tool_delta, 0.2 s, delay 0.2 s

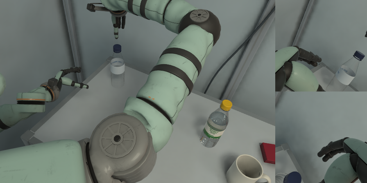R -46 442 742, 0 100 0, 18 0 98, 60, tips 12 3 104, 20 75 105, 5 76 105. L -170 545 588, 86 31 41, 44 0 -90, 81, tips 13 10 103, 18 -88 105, 3 -89 106. Camera 1494, 4 72 70, 100 -5 0

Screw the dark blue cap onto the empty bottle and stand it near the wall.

R500500486500500500500t500500500i500500500m500500500 L500500500500500500500t500500500i500499500m500500500
